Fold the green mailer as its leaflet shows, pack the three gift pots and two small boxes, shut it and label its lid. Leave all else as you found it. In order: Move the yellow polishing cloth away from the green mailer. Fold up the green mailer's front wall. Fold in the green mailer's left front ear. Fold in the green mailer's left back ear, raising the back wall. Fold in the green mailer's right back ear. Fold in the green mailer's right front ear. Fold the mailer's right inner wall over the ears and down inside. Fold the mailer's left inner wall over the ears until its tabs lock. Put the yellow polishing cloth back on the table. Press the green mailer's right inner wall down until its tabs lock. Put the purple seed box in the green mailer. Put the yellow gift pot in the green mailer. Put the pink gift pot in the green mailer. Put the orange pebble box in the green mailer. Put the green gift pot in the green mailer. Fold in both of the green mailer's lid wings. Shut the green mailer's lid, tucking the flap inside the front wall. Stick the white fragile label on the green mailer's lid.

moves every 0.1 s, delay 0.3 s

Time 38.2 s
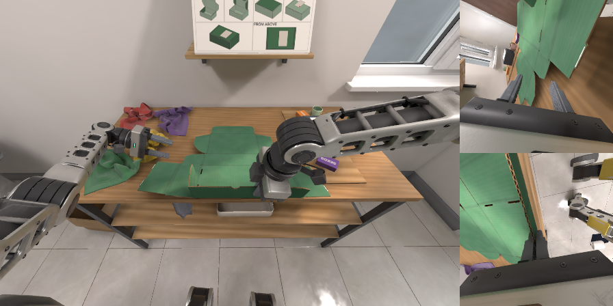C546 R519597303483598514499514401003e598524287 L445612357592538503463591481055e412573288 E504547

hold
hold
L510510500498500500500
L521519500497500500500
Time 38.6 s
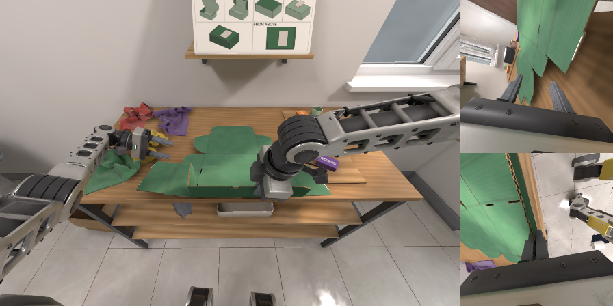C546 R519597303483597514499514401003e598524287 L445613357592539503462591481055e412573287 E504547

L529518499
L531513499499500500500
L532509498
L531506499
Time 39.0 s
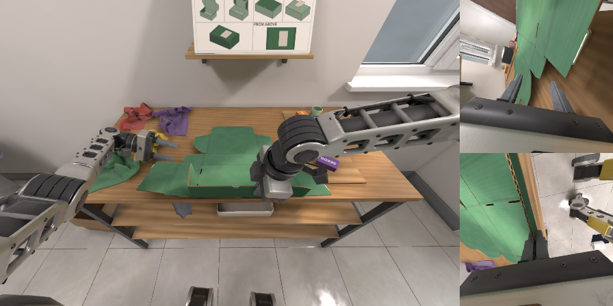C546 R519597303483598514499514401003e598524287 L451618357592539502462590479055e416575288 E504547

L522499500
R500502499499500500500 L511492501500501501460
R500515493496500500500 L503496496502507505460
R500530486492500500500e497516503 L501503489505514509461
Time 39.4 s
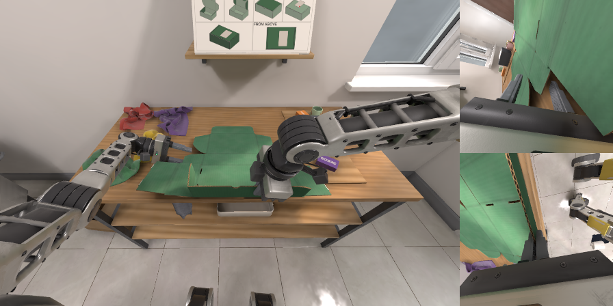C546 R519597303483598514499514401003e598524287 L464621356592539502462590478055e420580286 E504547

R500537482489499500500e495519505 L503507485504518514500
R500537483488499500500 L504507484502519520500
R500534484489499500500 L505504483500518524500
R500531485490500499500 L506503484498516527500
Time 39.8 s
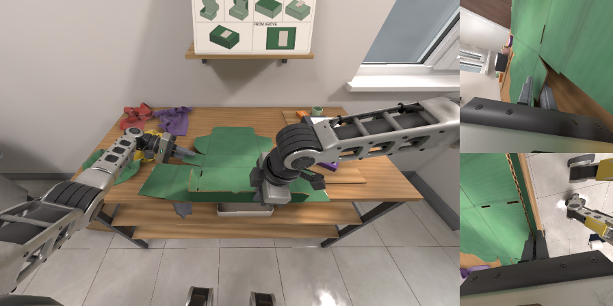C546 R519604299482598507498507400003e597529288 L466620353587548491452587488007e420578288 E504547

R500522489493500499500 L507501488495512528500
R501515493496499499500 L507499492493509526500
R500507496 L504499496495505517500
hold
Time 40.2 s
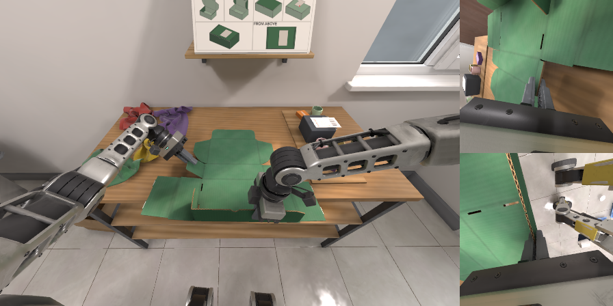C546 R519619292482598492498492400003e595538289 L469622346555578470419559504007e422574292 E504547

R500501498497499500500
hold
hold
L501500500500500500497
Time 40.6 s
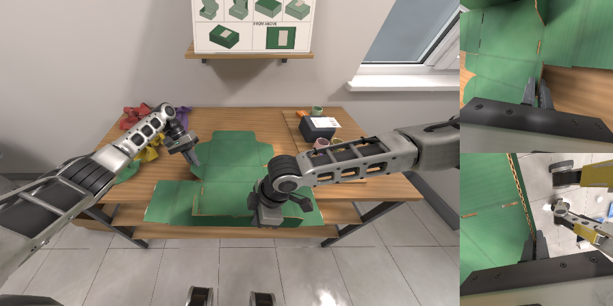C546 R519621292482598493498492400003e595539289 L470622345542584464411546505007e426571295 E504547

hold
hold
hold
L499500500502500501497
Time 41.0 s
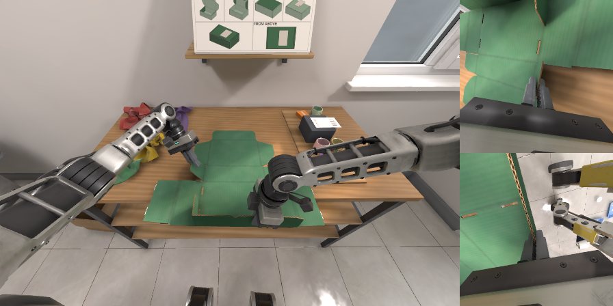C546 R519621292482598492498492400004e594539289 L470622345542583464412547505003e426571295 E504547

L500498496508501505500
L501496491515501509500
L502495487519501511504e472510479
L502496485519500512500e475506481
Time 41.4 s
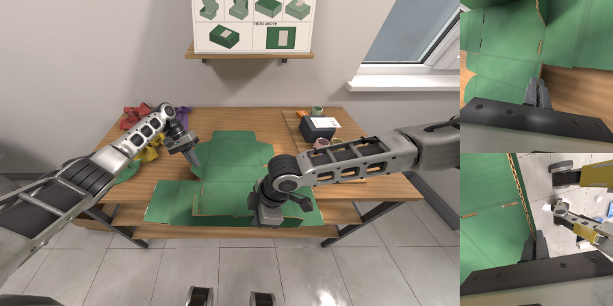C546 R519621292482598492498492400004e594539289 L470621344540586468411545507002e424573294 E504547

L503498485518499511500
L504499484518498511504
L504501482518496510500
L504503481517495510500
